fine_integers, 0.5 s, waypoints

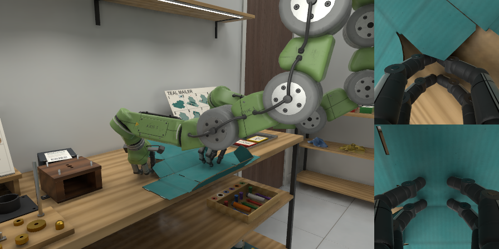R 522 -50 20, 15 -1 -99, 0 100 -1, 28, tips 19 -22 146, 18 22 146, -18 23 146, -18 -23 146. L 636 178 22, 33 -52 -79, -42 67 -61, 0, tips 18 6 146, 18 -7 147, -18 -6 146, -18 7 146. Base. Camera -120 741 377, 68 -70 -20, -72 -70 -1
52238,-5042,2044,-35,29871,-112,2834,1863,-2223,14647,1842,2212,14590,-1842,2289,14636,-1842,-2290,14640,63641,17815,2184,-7782,27025,-9226,0,1812,594,14622,1842,-673,14661,-1842,-567,14630,-1842,702,14600,0,0,0

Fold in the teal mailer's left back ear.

52250,-5065,673,-41,29821,-4,4842,1765,-2891,14867,1842,3368,14912,-1842,2324,14645,-1842,-2325,14649,60869,17348,5610,-4583,27987,-10521,0,1812,-1928,12930,1842,2827,12093,-1842,2900,12069,-1842,-2712,12145,-2,-10,-3
